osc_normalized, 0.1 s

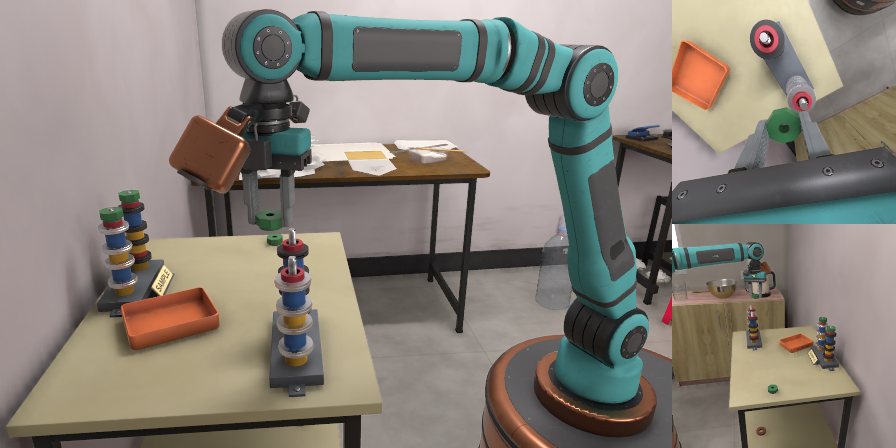R 764 334 250, 0 0 -100, -97 23 0, 38. Camera 669 1002 489, 1 -94 -35, -100 0 -1

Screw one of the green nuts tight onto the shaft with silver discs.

[-0.039, 0.015, 0.005, -0.004, 0.002, 0.060, 0.50]
